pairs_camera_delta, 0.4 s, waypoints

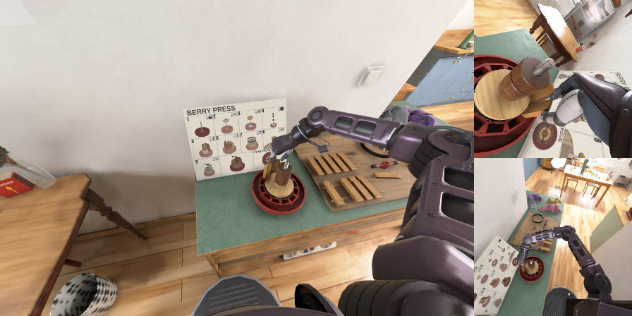R 152 6 601, -5 56 83, -98 14 -15, 17, tips 13 18 104, 12 58 105, 6 38 53, -8 35 47, -18 35 43. Base. Camera 1381, 0 -68 -74

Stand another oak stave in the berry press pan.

position x=+0 y=-4 z=-4 grip=+2 thumb thumb_x=+0 thumb_y=+0 thumb_z=+0 index index_x=+0 index_y=+2 index_z=+0 middle middle_x=+0 middle_y=+0 middle_z=+0 ring ring_x=+0 ring_y=+0 ring_z=+0 little little_x=+0 little_y=+0 little_z=+0 | base forward=+0 left=+0 turn_left=+0.0
